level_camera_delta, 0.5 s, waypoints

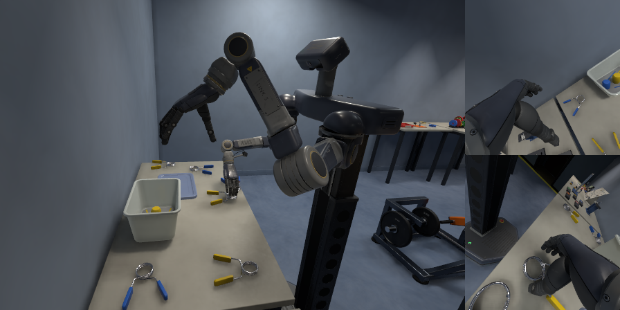R 38 634 1180, 0 100 -1, 27 -1 -96, 79, tips 15 -1 124, 21 94 125, 4 94 125, -12 94 122, -28 95 107. L -98 179 593, 0 100 0, 98 0 20, 96, tips 15 12 123, 21 -106 124, 4 -106 125, -13 -107 122, -28 -104 102. Base. Camera 685, 2 35 94, 100 -6 0

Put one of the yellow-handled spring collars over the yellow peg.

R500532499501500501483t500510500i500491500m500491500r500493500l500491502 L500500500500500500500 B500500500
